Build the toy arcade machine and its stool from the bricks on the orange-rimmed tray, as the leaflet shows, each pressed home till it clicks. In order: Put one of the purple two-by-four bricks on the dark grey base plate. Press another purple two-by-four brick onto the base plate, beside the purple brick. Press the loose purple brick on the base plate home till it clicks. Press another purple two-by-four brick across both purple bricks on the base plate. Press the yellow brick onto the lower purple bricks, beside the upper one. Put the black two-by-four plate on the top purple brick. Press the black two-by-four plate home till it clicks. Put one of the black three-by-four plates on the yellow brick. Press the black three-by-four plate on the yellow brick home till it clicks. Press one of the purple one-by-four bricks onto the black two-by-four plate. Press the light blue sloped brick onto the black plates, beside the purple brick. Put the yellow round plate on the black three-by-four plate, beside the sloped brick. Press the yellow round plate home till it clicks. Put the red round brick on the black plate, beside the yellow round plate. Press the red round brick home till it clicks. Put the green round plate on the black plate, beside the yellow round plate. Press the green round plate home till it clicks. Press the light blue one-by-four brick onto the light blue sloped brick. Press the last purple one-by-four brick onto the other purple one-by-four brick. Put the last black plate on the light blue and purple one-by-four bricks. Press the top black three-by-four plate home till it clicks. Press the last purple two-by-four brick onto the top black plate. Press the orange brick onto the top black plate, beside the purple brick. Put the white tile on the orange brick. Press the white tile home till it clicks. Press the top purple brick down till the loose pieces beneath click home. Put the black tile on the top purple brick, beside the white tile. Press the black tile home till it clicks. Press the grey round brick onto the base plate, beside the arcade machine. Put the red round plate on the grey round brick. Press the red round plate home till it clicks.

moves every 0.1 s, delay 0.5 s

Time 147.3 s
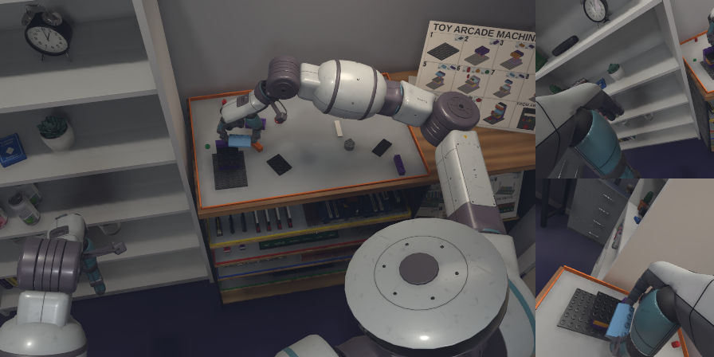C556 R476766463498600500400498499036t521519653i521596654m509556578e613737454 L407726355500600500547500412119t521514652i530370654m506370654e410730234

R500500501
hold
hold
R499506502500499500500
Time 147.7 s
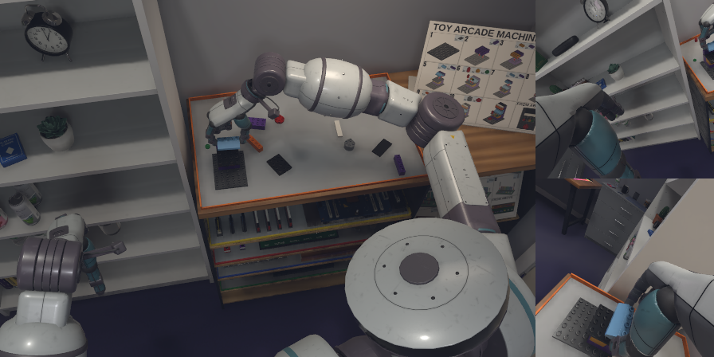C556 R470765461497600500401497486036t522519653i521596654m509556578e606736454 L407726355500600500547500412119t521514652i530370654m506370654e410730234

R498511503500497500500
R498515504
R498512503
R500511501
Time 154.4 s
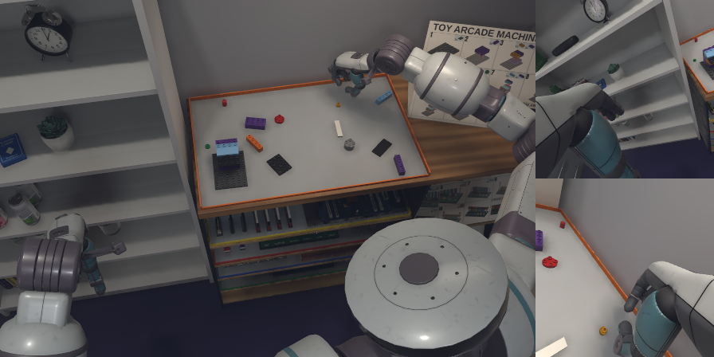C556 R558774521494600506435492576007t524538633i526576635m509554593e674739437 L407726355500600500547500412119t521514652i530370654m506370654e410730234

R497520496
R497526496
R497527497
R499526498e500505500
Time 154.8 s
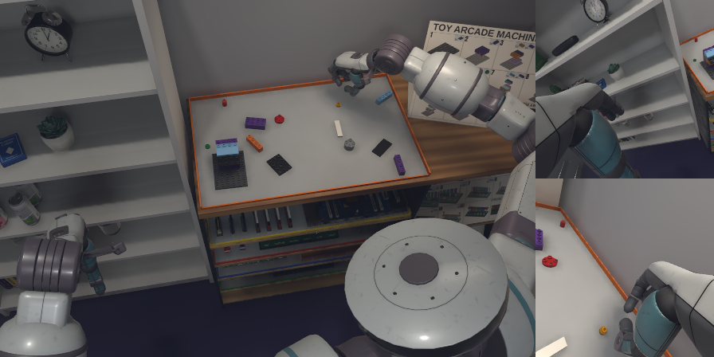C556 R558775521495600506435493576004t524540633i527576635m509554593e674739437 L407726355500600500547500412119t521514652i530370654m506370654e410730234

R499521499
R500517499
R500513499
R501510500
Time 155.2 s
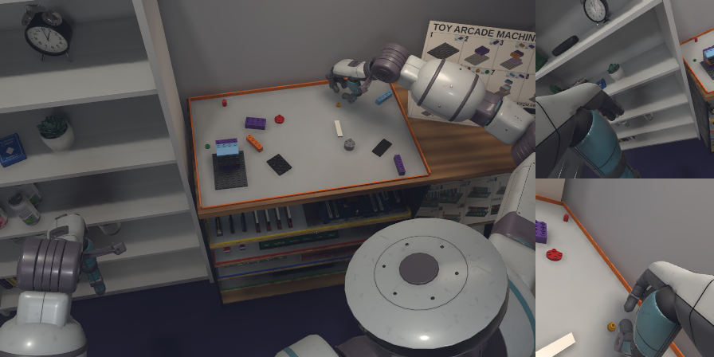C556 R557784520495600505435493576005t524540633i526577635m509554593e674743437 L407726355500600500547500412119t521514652i530370654m506370654e410730234

R501506500
R500502501
hold
hold
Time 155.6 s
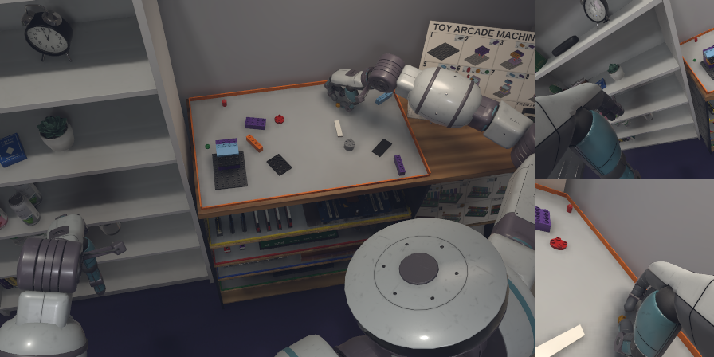C556 R557791519495600505435493576005t524540633i526577635m509554593e675744436 L407726355500600500547500412119t521514652i530370654m506370654e410730234

hold
Rt500502500i500498500
Rt500505500i501495500
hold
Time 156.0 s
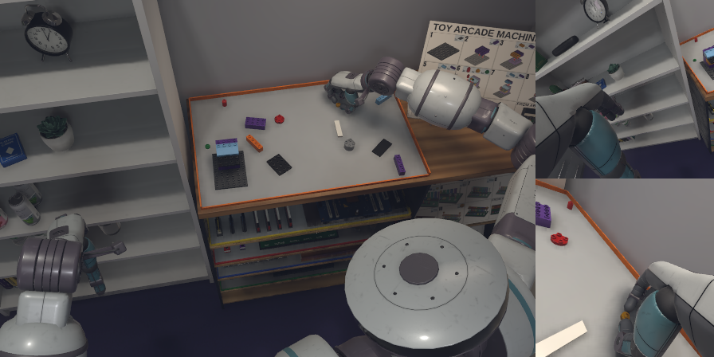C556 R557792519495600505435493576005t524540633i526577635m509554593e675745436 L407726355500600500547500412119t521514652i530370654m506370654e410730234

Rt500504500i501495500
Rt500500499i500499499m500500499
Rt500502498i500497498m500500496
R500502500
Rt500503499i500496499m500500496
Rt501503499m500500496
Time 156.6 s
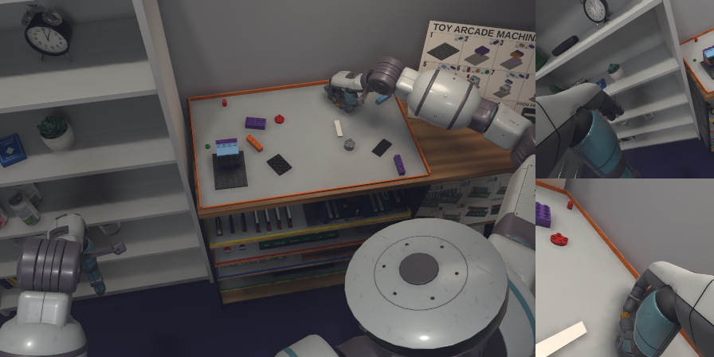C556 R557792519495600506435493576000t524543634i527573636m509554593e675745436 L407726355500600500547500412119t521514652i530370654m506370654e410730234

Rm500500496
Rm500500496
hold
Rm500500496
hold
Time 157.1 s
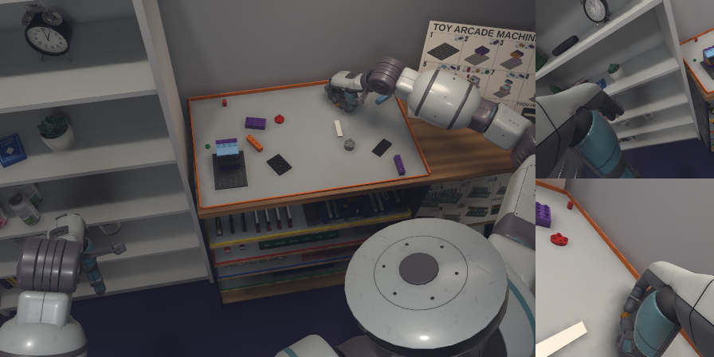C556 R557792519495600506435493576000t524543632i527573635m509554589e675745436 L407726355500600500547500412119t521514652i530370654m506370654e410730234

R500499500
R500496500
R500493500
R500490500
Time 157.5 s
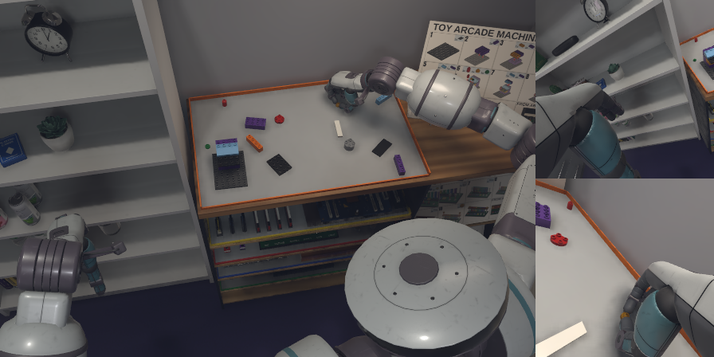C556 R557792519495600506435493576000t524543633i527573635m509555584e675745436 L407726355500600500547500412119t521514652i530370654m506370654e410730234

R499489499
R498490498
R492490493500498500500
R484490487500497499500
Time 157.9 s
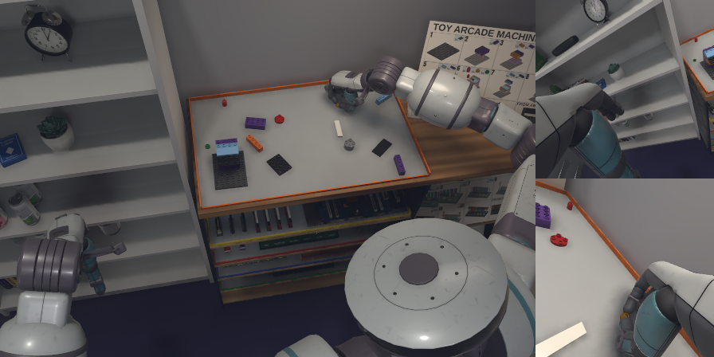C556 R557792519495600505435493576000t525543633i527572636m509555581e675745436 L407726355500600500547500412119t521514652i530370654m506370654e410730234

R474490479500496499500
R465491471500494500500e486496508
R459491466500493500500e483495509
R457491464500493500500e478496511
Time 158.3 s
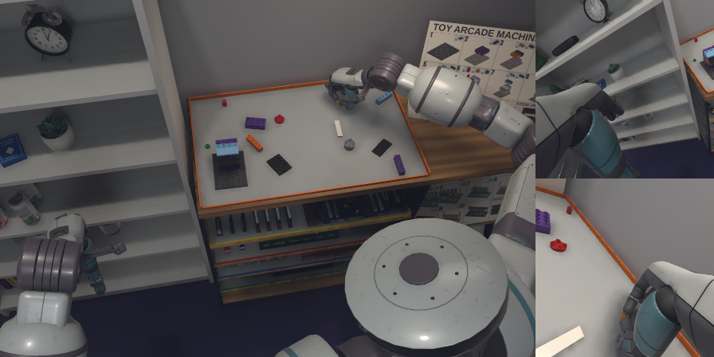C556 R556788519495600506435493576000t525543633i527572636m509555581e674744437 L407726355500600500547500412119t521514652i530370654m506370654e410730234

R455491463500493500500e477498511
R455493463500492500500e473498512
R455492463499492500500e472497512
R455492464499493500500e470498512
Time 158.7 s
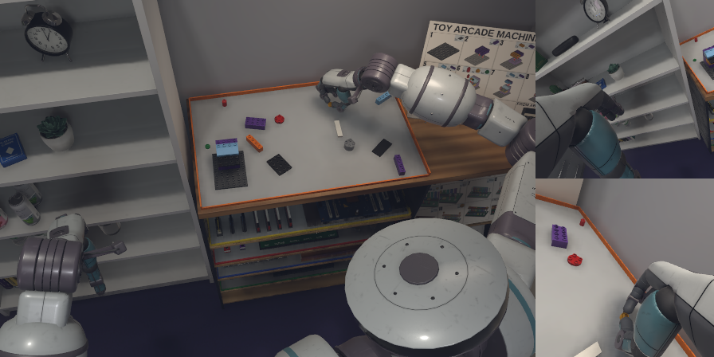C556 R545784510495600506430493571000t525543633i527572636m509555581e669742440 L407726355500600500547500412119t521514652i530370654m506370654e410730234

R455493463500493500500e470498511
R455492463500492501500e466497511
R456493463500492501500e465497510
R456493463500492500500e465497509
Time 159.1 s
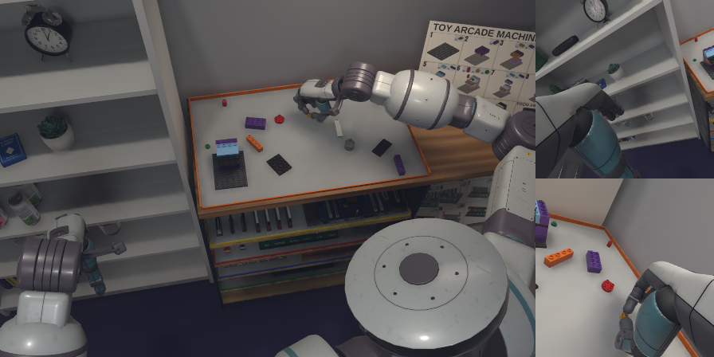C556 R527780495495600506423493563000t525543633i527572636m509555581e659741445 L407726355500600500547500412119t521514652i530370654m506370654e410730234

R455492463500493500500e460496509
R455492463500493500500e459496508
R457494464499493501500e460497506
R459494466500493501500e462496504
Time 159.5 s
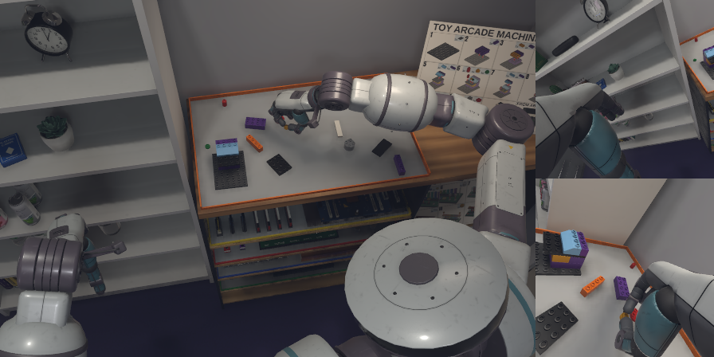C556 R509777481494600505417493555000t525543633i527572636m509555581e646740449 L407726355500600500547500412119t521514652i530370654m506370654e410730234

R464498470500494500500e465498503
R470501474500495500500e470500502
R477503482500496501500
R485505488500497501500
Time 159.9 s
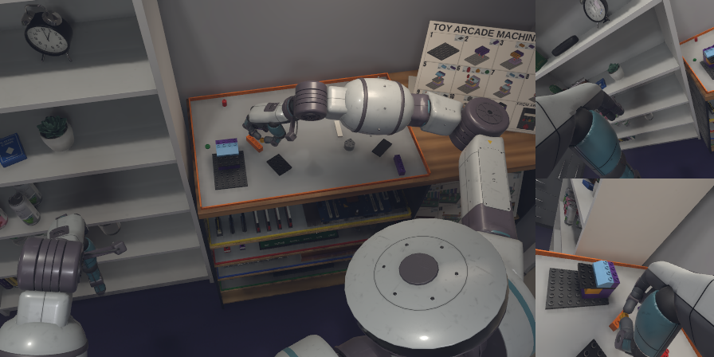C556 R491774466494600504412493546000t525543633i527572636m509555581e630738453 L407726355500600500547500412119t521514652i530370654m506370654e410730234

R493505494
R498503497
hold
hold
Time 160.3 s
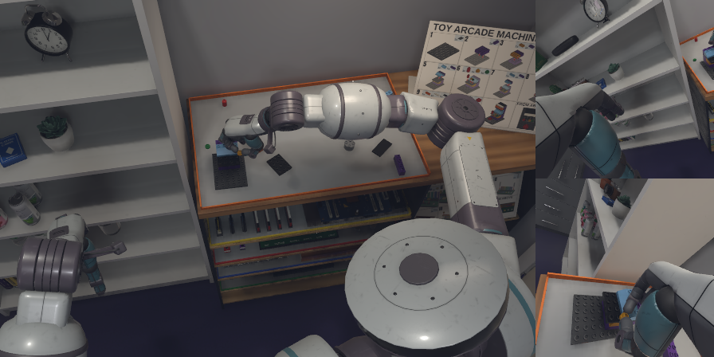C556 R477774455494600503408493539000t525543633i527572636m509555581e618738454 L407726355500600500547500412119t521514652i530370654m506370654e410730234

hold
R498504501
R497507502
R498508502
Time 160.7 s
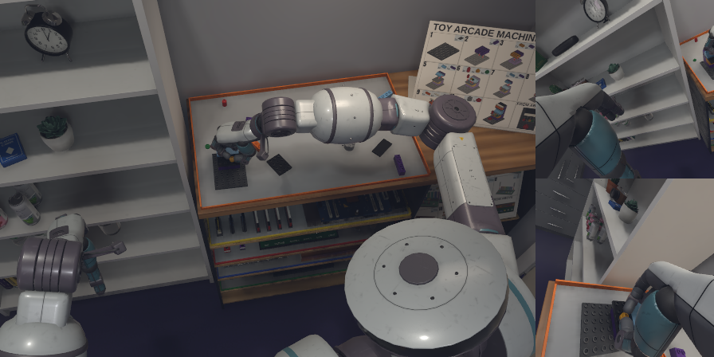C556 R474775453493600503408493537000t525543633i527572636m509555581e616739454 L408726355500600500547500412119t521514652i530370654m506370654e410730234

R499505502
R500504501
R500503500t500503500i501496498m500501499
hold
R500503500
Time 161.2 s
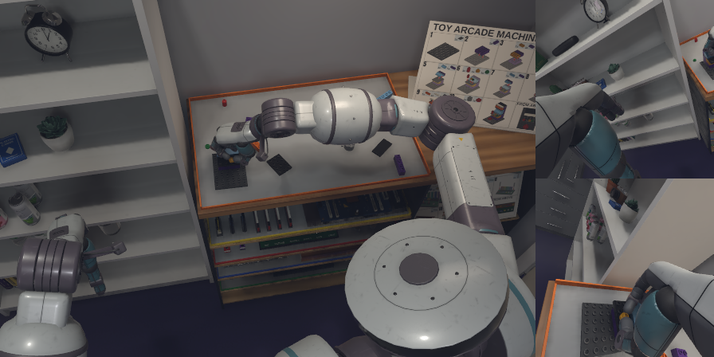C556 R473777453493600503408493538000t525543633i527572636m509555581e615740454 L407726355500600500547500412119t521514652i530370654m506370654e410730234

hold
hold
hold
R500503500
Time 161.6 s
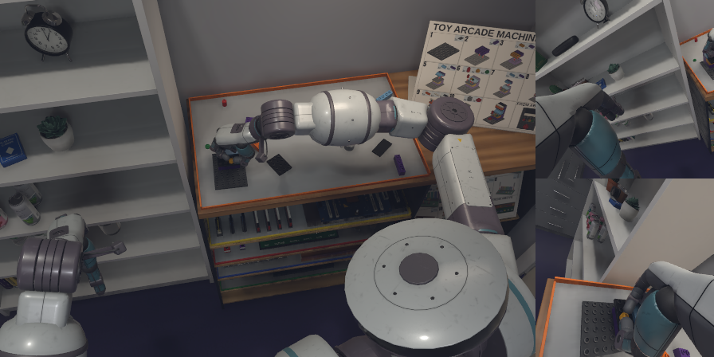C556 R473778453493600503408492537000t525543633i527572636m509555581e615741454 L407726355500600500547500412119t521514652i530370654m506370654e410730234

hold
hold
hold
R500501500
Ri500498499
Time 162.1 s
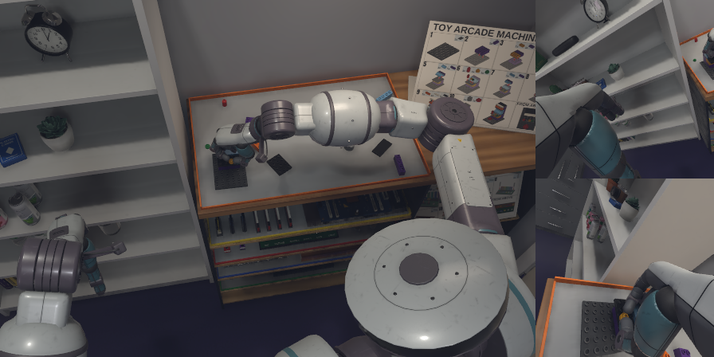C556 R473778453493600503408492537000t524543634i527572635m509555581e615741454 L408726355500600500547500412119t521514652i530370654m506370654e410730234

Rt500501500i500499500
Rt500499500i500501500
hold
Rt500498500i500501500
Ri500502500
R500500500t500495500i500504500
Rt500493501i499505500m500499504
Rt500493500m500499507
Rm500500507
R500499500t500497500m500500507
R500493500t500499501m500500505
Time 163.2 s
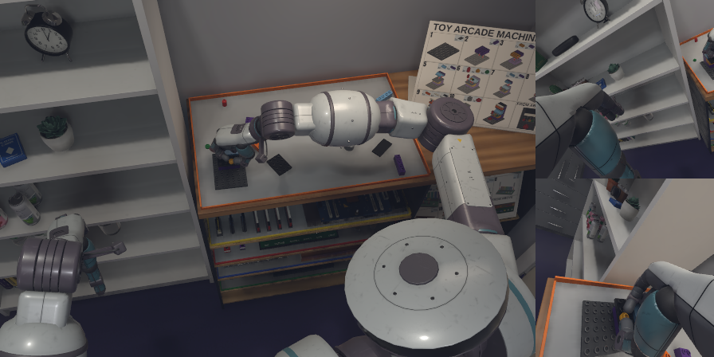C556 R473779453493600503408493537003t524541633i527575635m509555581e615741454 L407726355500600500547500412119t521514652i530370654m506370654e410730234

R500486500500500499500t500501501m500500504
R503486498498500495500t500503500
R506491496497500492500e492484500
R507496496496500491500m500500501
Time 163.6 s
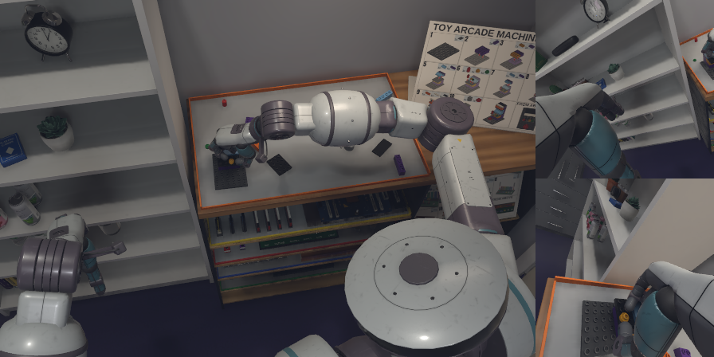C556 R473779453493600503408492537011t524535633i526578635m509555588e615741454 L407726355500600500547500412119t521514652i530370654m506370654e410730234

R507499497497500491500
R506500498497500492500
R504500498498500494500
R503501498498500496500
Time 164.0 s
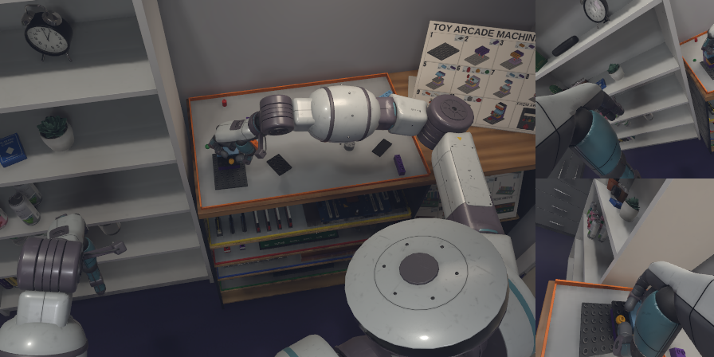C556 R474774452499600501407498538009t524537634i526579635m509555592e613737454 L408726355500600500547500412119t521514652i530370654m506370654e410730234

R502502499499500497500
R501504500
R500506500
R500507500
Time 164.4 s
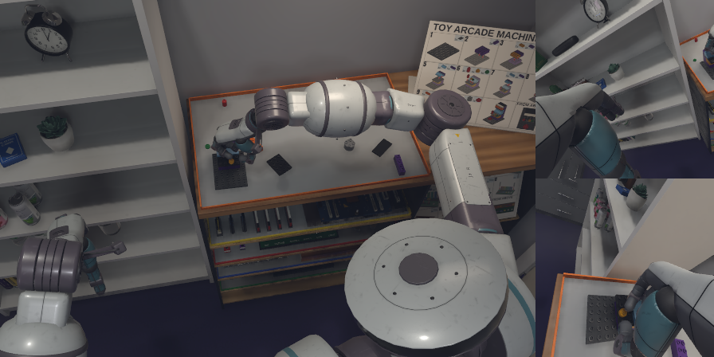C556 R477774451509600497408510537009t524537633i526579635m509555593e610734454 L407726355500600500547500412119t521514652i530370654m506370654e410730234

R500507500
R500507500
R500509500
Ri500501501
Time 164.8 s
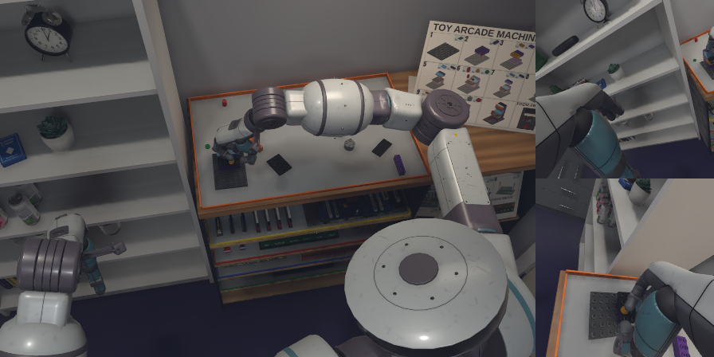C556 R478776451512599496408512537009t524537633i526579635m509555593e610734454 L407726355500600500547500412119t521514652i530370654m506370654e410730234

R501506500
R501502500i499502502
R501498500i499503503
R501497500
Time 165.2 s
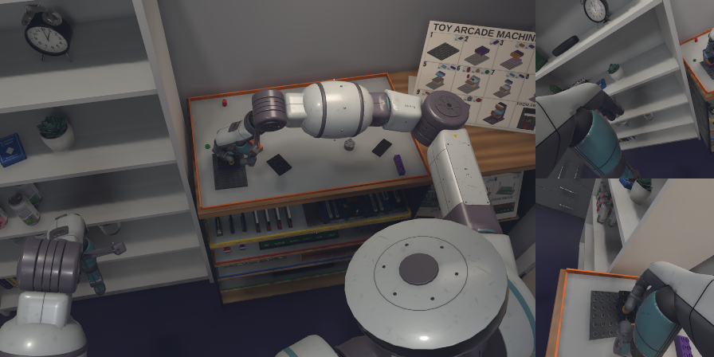C556 R477777451511599496408512537008t524537633i526577634m509555593e610735454 L408726355500600500547500412119t521514652i530370654m506370654e410730234

R500498500
hold
Ri500499499
hold
R500496500e500495500
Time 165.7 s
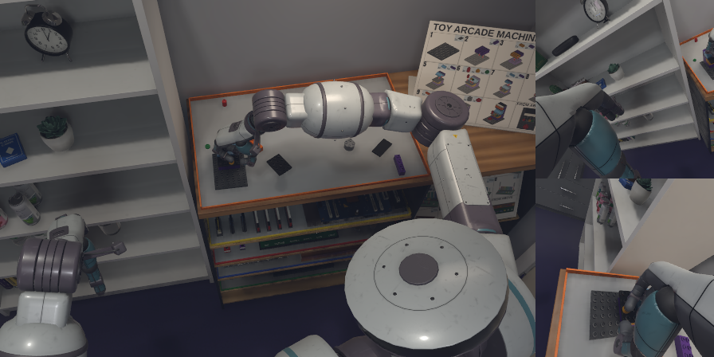C556 R478776451511599496408512537009t524538633i526579636m509555593e610735454 L407726355500600500547500412119t521514652i530370654m506370654e410730234

R500487500e499489499
R498482508
R495482522502499501500
R492491538503499501500
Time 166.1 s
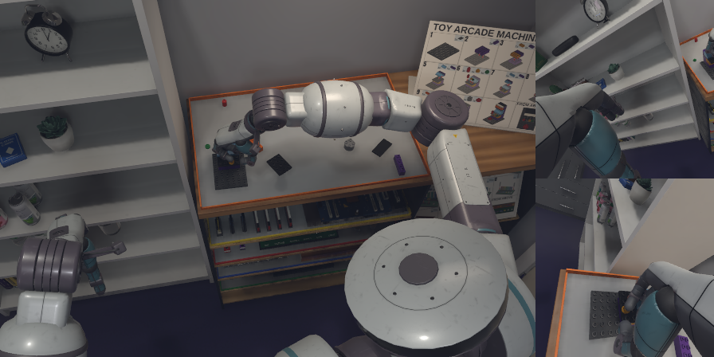C556 R478776451512599496408512537009t524537633i526579636m509555593e610735454 L407726355500600500547500412119t521514652i530370654m506370654e410730234

R490496549505499502500
R489501554505499502500e492501500
R489503555505498503500e491501500
R489503555506498503500
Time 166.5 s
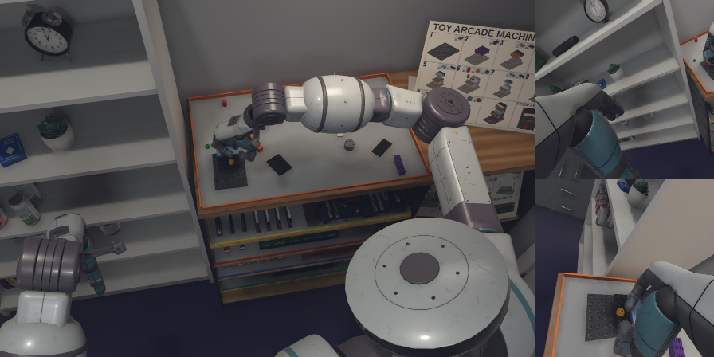C556 R477770454511599497408512537009t524537633i526579636m509555593e609732454 L408726355500600500547500412119t521514652i530370654m506370654e410730234

R488503554506499503500
R488504554506499502500
R488505555506499502500e480503498
R489505554506499503500e482502497
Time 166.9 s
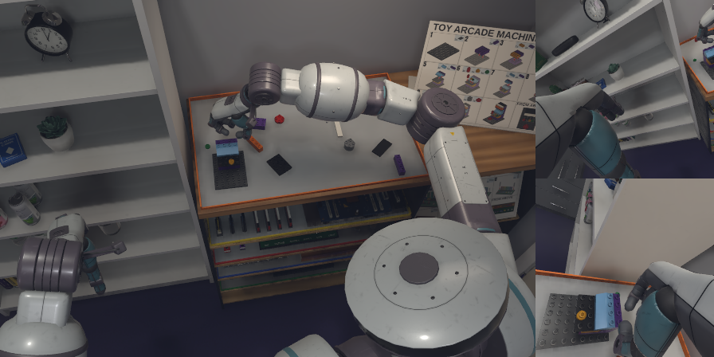C556 R473770475509600503407508536009t524537633i526579636m509555593e605732454 L407726355500600500547500412119t521514652i530370654m506370654e410730234

R490504550506499503500
R491503544505499502500
R492504536505499502500
R493502528
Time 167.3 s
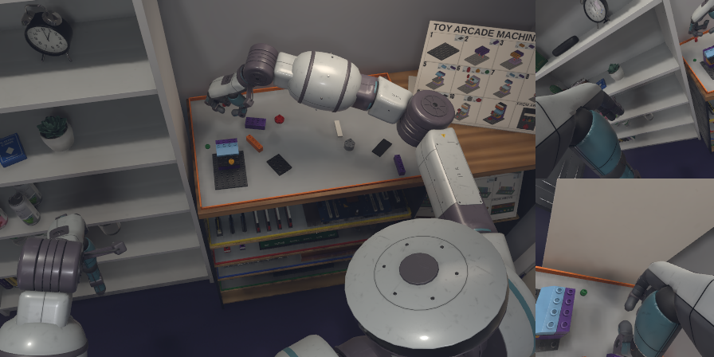C556 R468771497507599509406503534009t524537633i526579636m509555593e598734453 L407726355500600500547500412119t521514652i530370654m506370654e410730234

R495501520503500501500
R497500512502500501500
R499500505
hold
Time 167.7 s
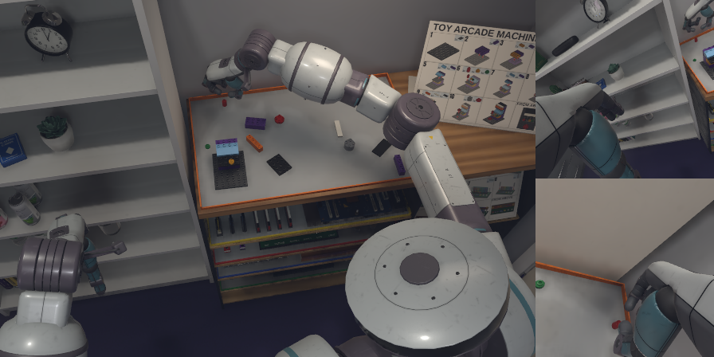C556 R465773516504599515406499533009t524537633i526579636m509555593e589736452 L407726355500600500547500412119t521514652i530370654m506370654e410730234

hold
hold
R499508498
R499516497501500500500
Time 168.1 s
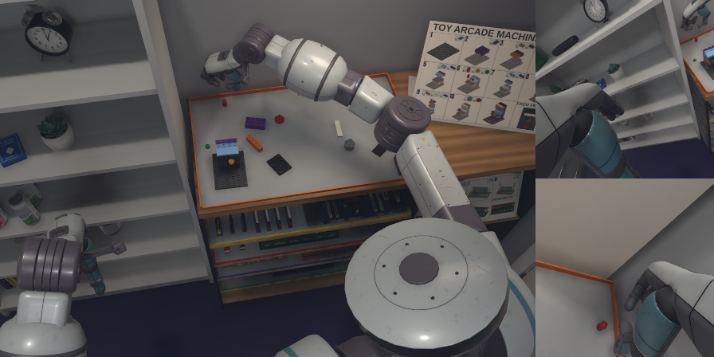C556 R464773522503598517406497533009t524537633i526579636m509555593e586736451 L407726355500600500547500412119t521514652i530370654m506370654e410730234

R499524496e504509502
R499526497e505510501
R500525498e503511501
R500522499e503511500
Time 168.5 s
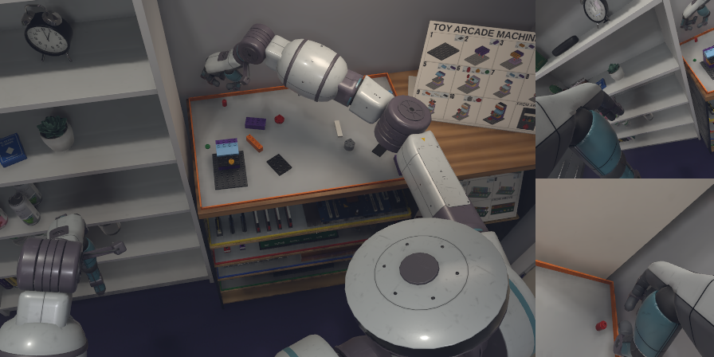C556 R464773521502598518406496533009t524537633i526579636m509555593e586737451 L407726355500600500547500412119t521514652i530370654m506370654e410730234

R500518500
R500515500
R500510500
R500507500
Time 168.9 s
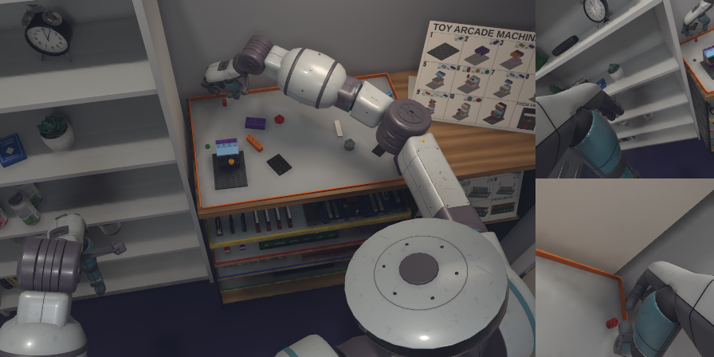C556 R463783520503598518406496533009t524537633i526579636m509555593e588741452 L407726355500600500547500412119t521514652i530370654m506370654e410730234

hold
hold
hold
Rt500503500i501496500
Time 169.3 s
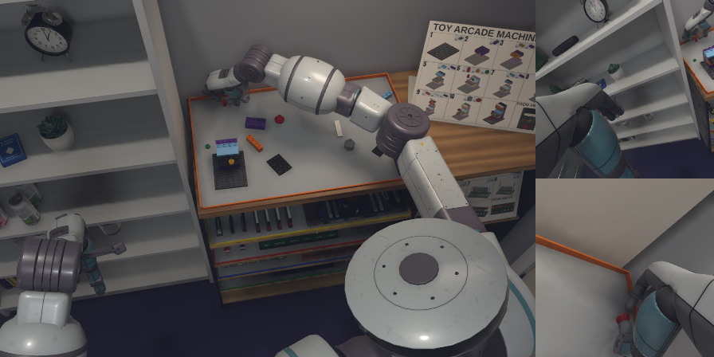C556 R463790520502598518406496533009t524537633i526579636m509555593e588744452 L407726355500600500547500412119t521514652i530370654m506370654e410730234

Rt500504500i501495500
Rt500504500i501495500
Rt500503500i500495500
Rt500498500i500499500
Rt500500499i500498499m500500499
